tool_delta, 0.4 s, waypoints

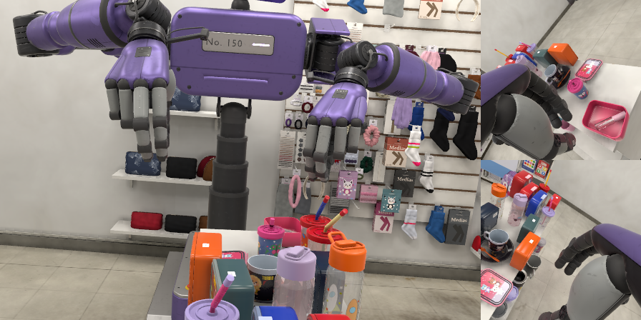R -170 189 1045, 11 99 0, 1 0 -100, 102, tips 26 17 218, 42 146 220, 11 146 219, -17 71 116, -38 68 105. L 234 263 1221, 1 100 -2, 46 1 89, 25, tips 26 -56 218, 41 -107 219, 11 -107 219, -17 -70 116, -38 -68 104. Camera 455, 1 20 98, 100 -7 0

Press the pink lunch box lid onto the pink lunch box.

R594514576500500500499t500500500i500500500m500500500r500500500l501500500 L379576460499502490499t500500500i500500500m500501500r500500499l500500500
